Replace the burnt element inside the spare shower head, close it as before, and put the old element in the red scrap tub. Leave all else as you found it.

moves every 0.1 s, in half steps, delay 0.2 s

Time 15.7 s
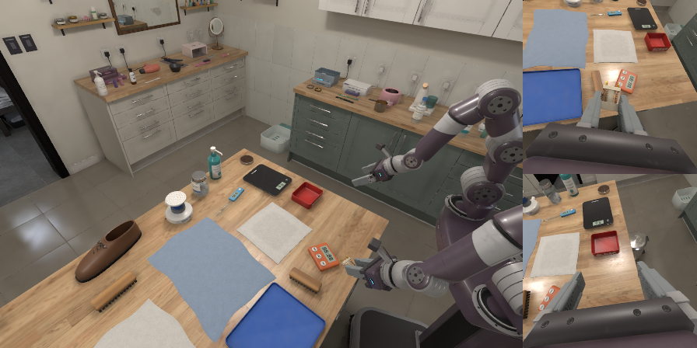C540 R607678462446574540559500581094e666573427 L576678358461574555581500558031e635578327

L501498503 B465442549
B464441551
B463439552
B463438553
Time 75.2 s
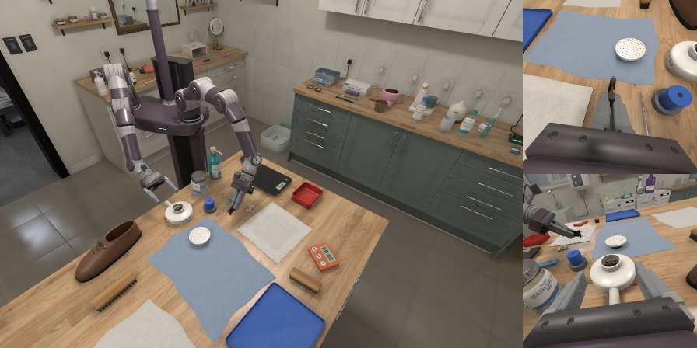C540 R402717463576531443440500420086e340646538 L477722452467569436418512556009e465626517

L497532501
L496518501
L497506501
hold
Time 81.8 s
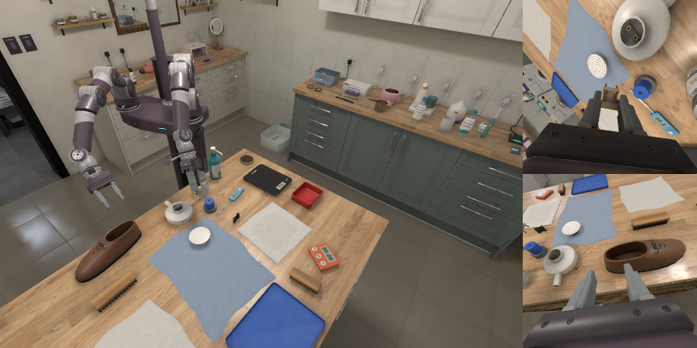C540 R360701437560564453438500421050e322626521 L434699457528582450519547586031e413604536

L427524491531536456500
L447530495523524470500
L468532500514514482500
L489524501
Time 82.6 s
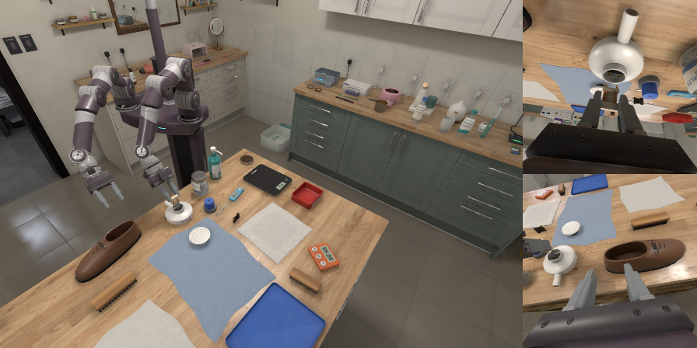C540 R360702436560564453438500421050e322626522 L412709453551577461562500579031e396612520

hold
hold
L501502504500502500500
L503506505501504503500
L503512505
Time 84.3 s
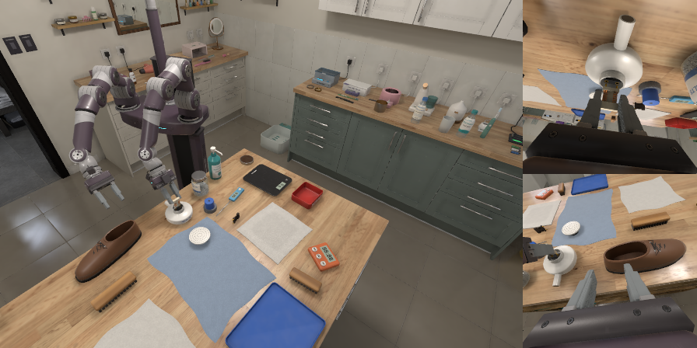C540 R360702436560564453438500421050e322626522 L413713454548578460564501577031e397614519

L499508502
L499508502
L499508502
L499510504
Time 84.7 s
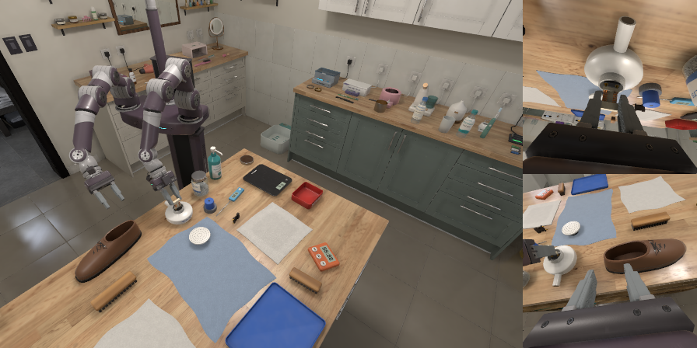C540 R360702436560564453438500421050e322626522 L413715453548578460564501577031e397615519

L499508502
L501512504
L501516504
L501520504
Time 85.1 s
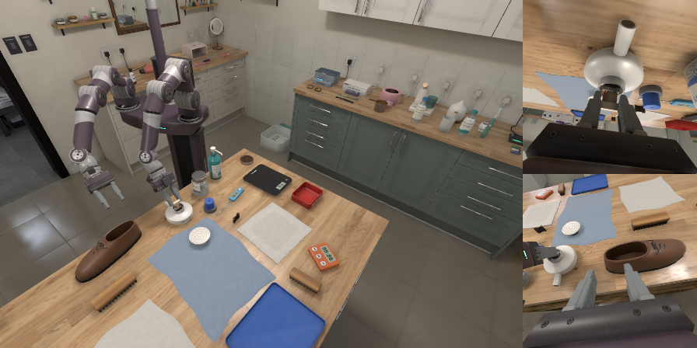C540 R360702436560564453438500421050e322626522 L413716453548577459564501577031e396617518

L501522503
L501528503
L500500500500500500500
L500500500503500503500
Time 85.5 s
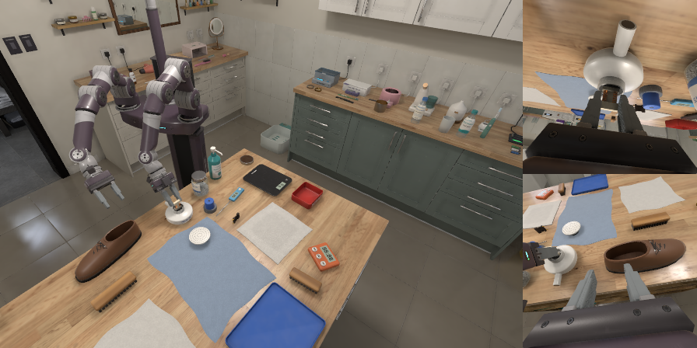C540 R360701437560564453438500421050e322626521 L413717453549576459564501577031e396618518

hold
hold
hold
hold
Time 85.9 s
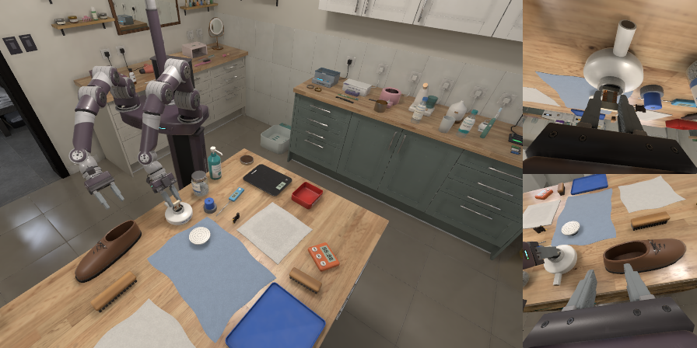C540 R360702436560564453438500421050e322626521 L413717453549577459563501577031e396617518

hold
L501500504
L500500506501500503500
L500496506
L501494504
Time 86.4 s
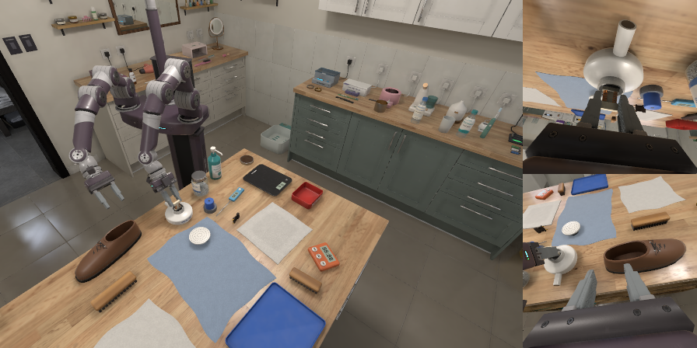C540 R360702436560564453438500421050e322626522 L413717453549577459564501577031e396617518

L499492502
L499494502502500501500
L499494502500500500500
hold
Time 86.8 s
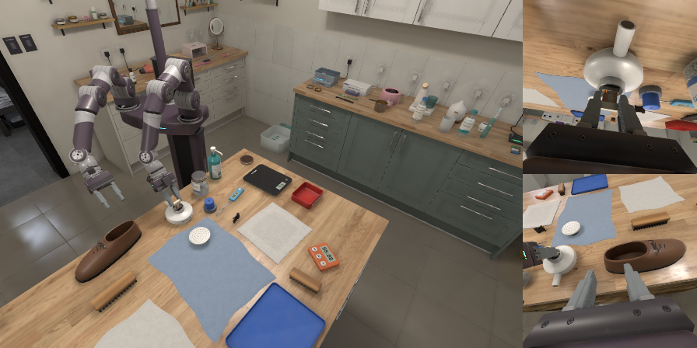C540 R360702436560564453438500421050e322626522 L413716454548578460564501577031e396616518

hold
L499498504500500500500
hold
hold
hold
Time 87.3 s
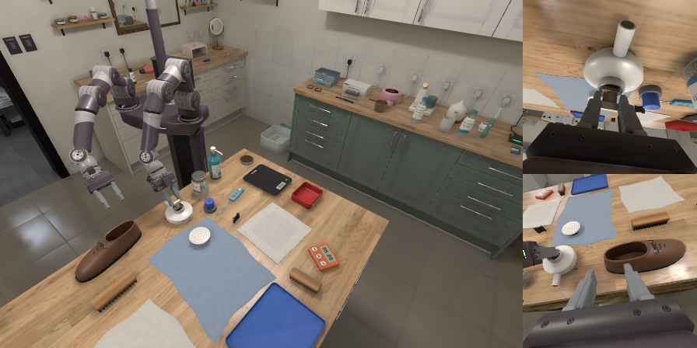C540 R360702436560564453438500421050e322626522 L413716453548578460564501577031e397616518

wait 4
L499498502500500500531
hold
hold
hold
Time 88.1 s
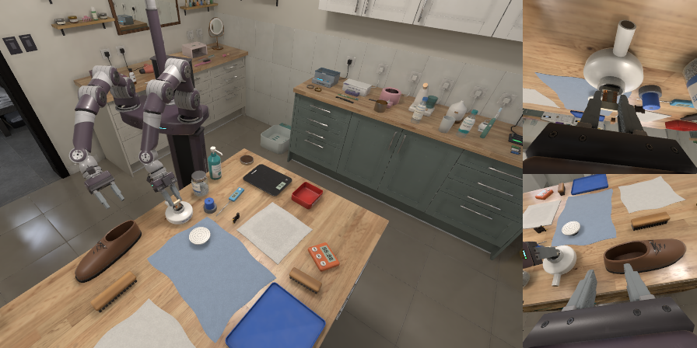C540 R360702436560564453438500421050e322626522 L413716454548578460564501577032e396616518

L499496504
L496486505
L493472508
L489452513
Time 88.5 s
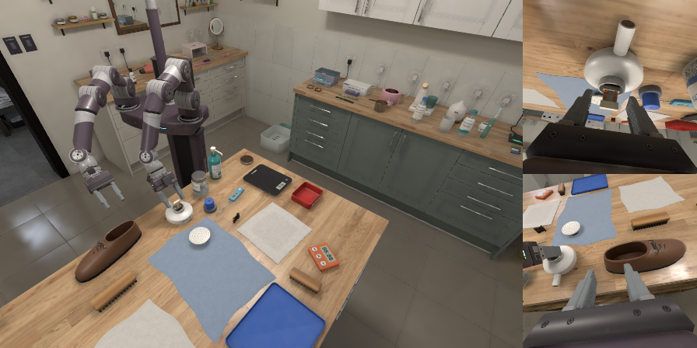C540 R360702436560564453438500421050e322626522 L413716454548578460564501577062e396616518

L490440518497502501500
L508444513482506498500
L532456506464508494500
L544468502454510504500e536506562
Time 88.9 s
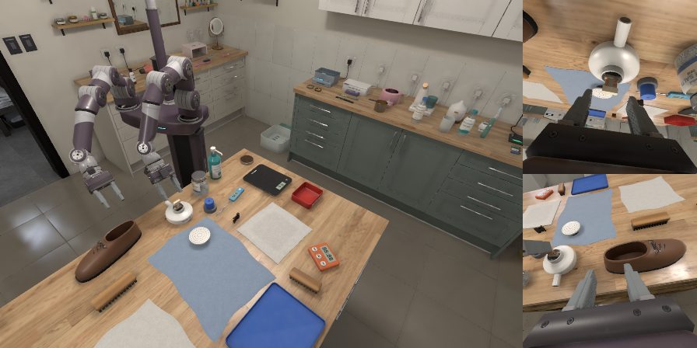C540 R360702436560564453438500421050e322626522 L411706456547577457565503576062e397609522

L547480499453510514500e541504547
L549486499455508523500e539502528
L547486499459504541500e545496523
L547488503466498558500e551492519
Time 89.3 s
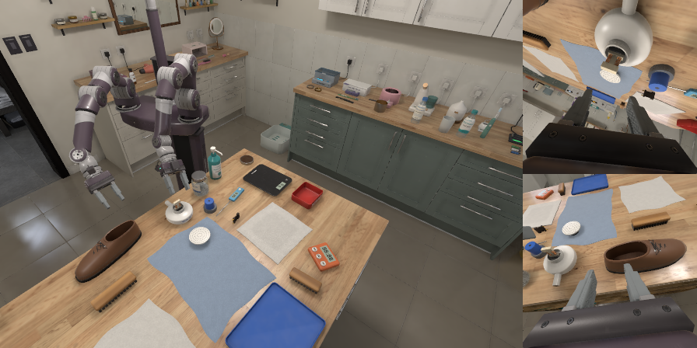C540 R360702436560564453438500421050e322626522 L421700456539561431569530566062e404608535

L547492509483482570500
L540496513507464576500
L534504513527450572500
L527510515538442565500
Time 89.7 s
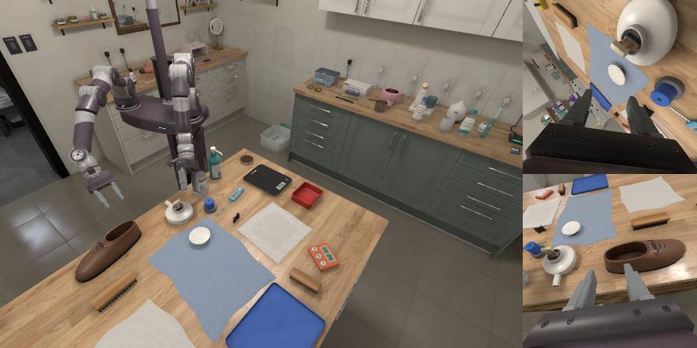C540 R360702436560564453438500421050e322626522 L431699456518560422540568562062e414606539

L520514515541440555500
L518514516538444544500
L514516515534450537500
L513518517537444533500
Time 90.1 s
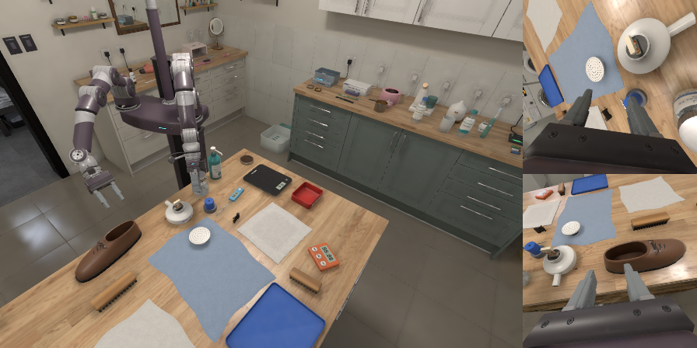C540 R360702436560564453438500421050e322626522 L436701459512585449480553583062e418601536

L515522520544432533500
L516524522545420530500
L517524520541412524500
L520526517529404516500
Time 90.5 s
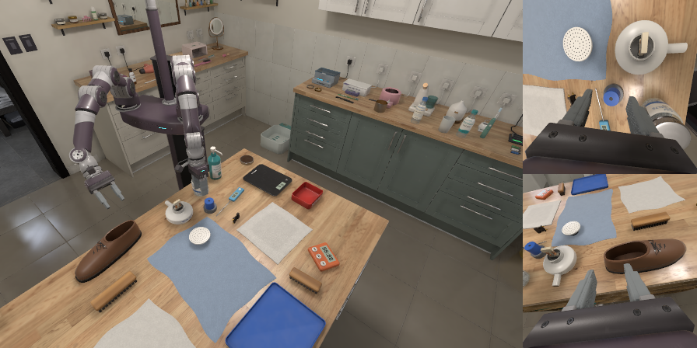C540 R360702436560564453438500421050e322626522 L440706462505598481433518572062e422602525

L523528514516396508500
L520524511508408502500
L514516509504432501500
L506508506501462498500
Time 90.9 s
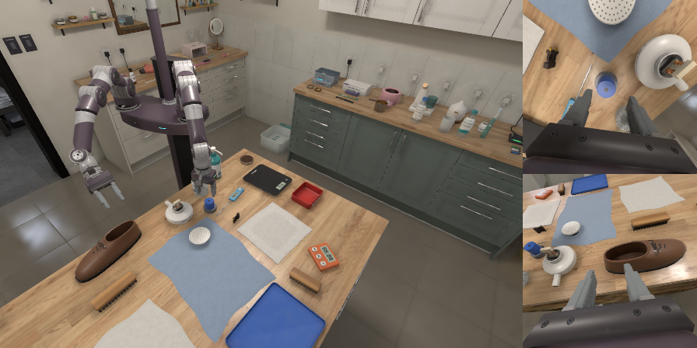C540 R360702436560564453438500421050e322626522 L445713465499600501401499511062e427609515

L503502503501486498500
hold
hold
L497498501498500499500
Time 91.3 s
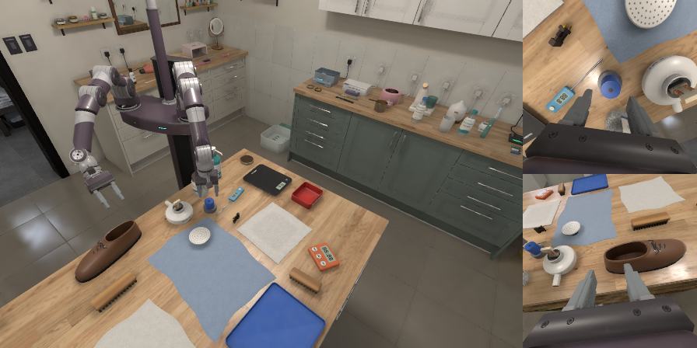C540 R360702436560564453438500421050e322626522 L447715465499600502401499486062e429611514

L497506501
L497516501498500499500
L500530500
L501538496496500499500
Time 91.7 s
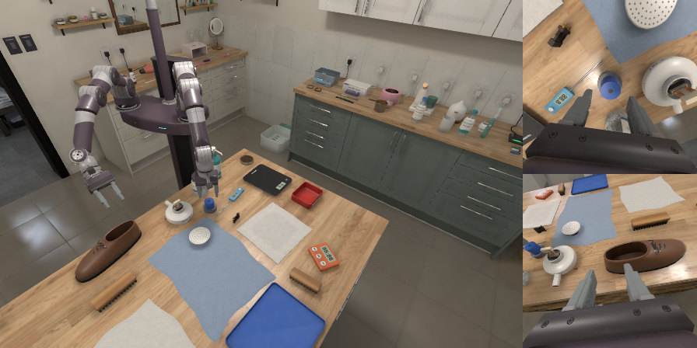C540 R360702436560564453438500421050e322626522 L446716465499600501401499486062e429611514

L499542497
L498538499
L499526502
L499514502
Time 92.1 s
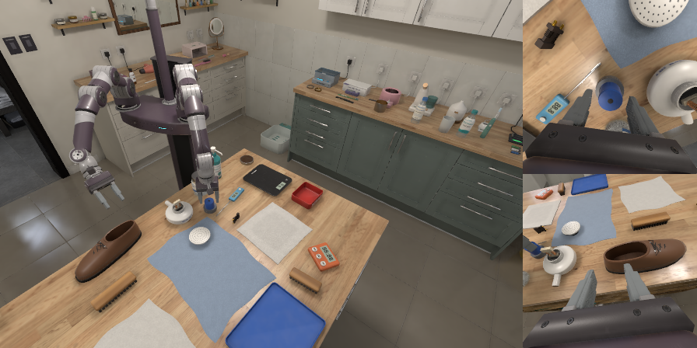C540 R360702436560564453438500421050e322626522 L446725464499600500401499486062e430617511

L499506504
hold
hold
hold
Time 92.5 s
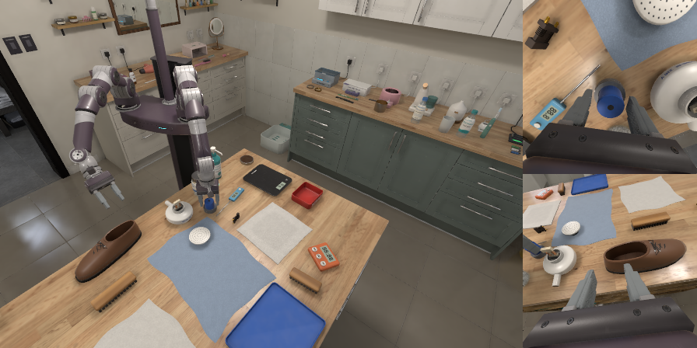C540 R360702436560564453438500421050e322626522 L447728464499600500401499486062e431620510

L497498501501500498460
L497498501501500498460
L499496504498500499460
L499496504498500499490
L499490502500500500490
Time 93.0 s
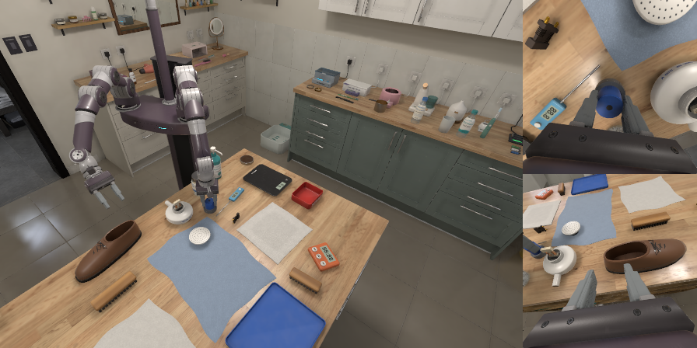C540 R360702436560564453438500421050e322626522 L446728464500600500401500486043e430620510

L497478501500500500490
L494456500500502500500
L485434499500504500500
L472420495500508500500
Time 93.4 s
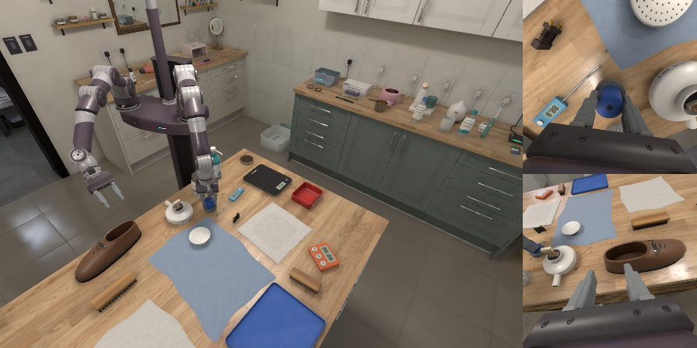C540 R360702436560564453438500421050e322626522 L446725464500600499401500486043e430618510

L454416487502514501500
L443418481502518501500
L437422479502518501500
L433436478502518501500
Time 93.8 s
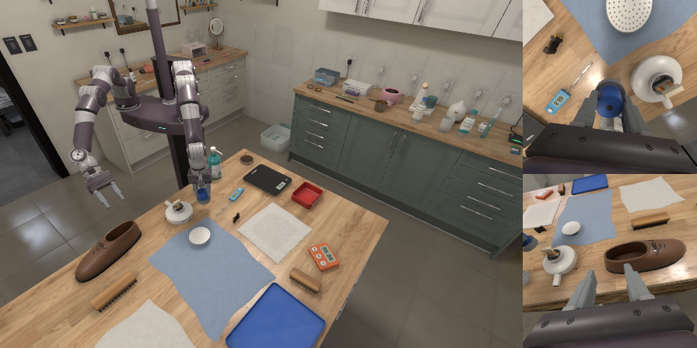C540 R360702436560564453438500421050e322626522 L439709462501600499400501494043e425608514

L430456477500520500500
L428478474499520502500
L427492474499518502500
L437506479500514500500
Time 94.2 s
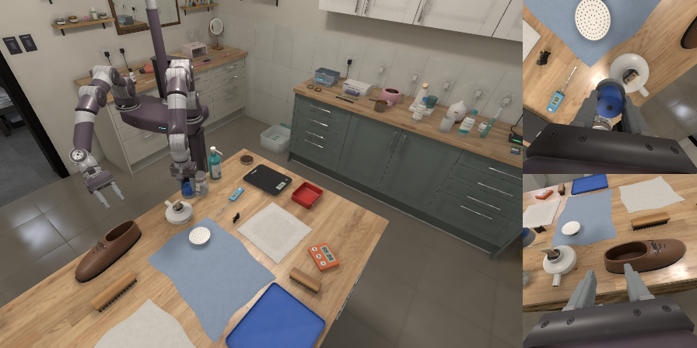C540 R360702436560564453438500421050e322626522 L425697456501600500400501508043e418602515

L458518486500510500500
L478522495
L492518499
L497510501
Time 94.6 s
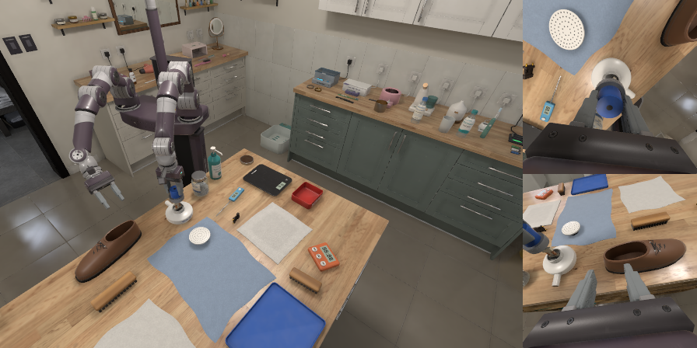C540 R360702436560564453438500421050e322626522 L414700452501600501402501517043e412604511

L499502504
L499498504
hold
hold
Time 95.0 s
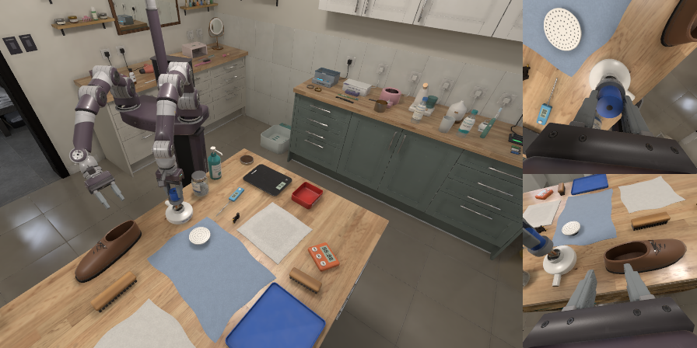C540 R360702436560564453438500421050e322626522 L414702452501600500401500517043e412606510

hold
R510504514498500499492
R524512525497500497500 L499498502
R542520539496500494500 L499500502
R557526552496500494500 L499504502499502502500
R563530559496500494500 L499512502
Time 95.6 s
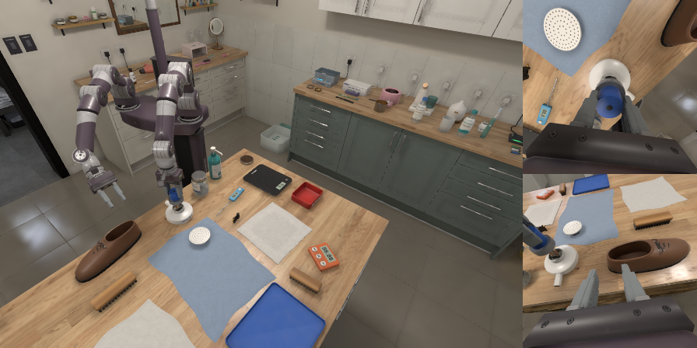C540 R362703438561563452438500421042e323626523 L414702452501600500401501517043e412606510

R564532561494502492500 L501520503
R565534559494502492500 L499528502
R565534559494500492500 L499532502e499514483
R565532559494500492500 L497532501e499512483
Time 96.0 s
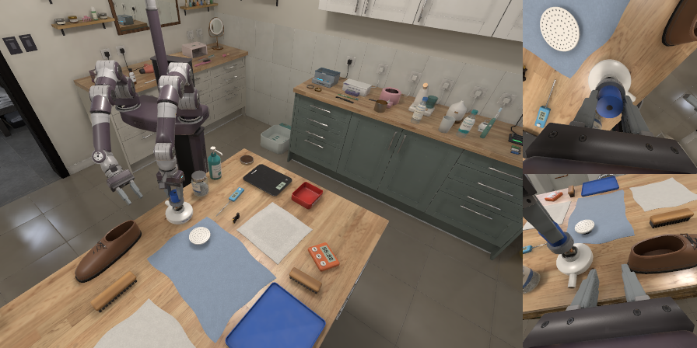C540 R375710450563559449438500422042e329628530 L414705452500600500402500518043e412608509

R562532560494500492500 L499530502
R557530557496500494500 L499524504
R548522545496500494500 L499518504
R530514531 L497512503
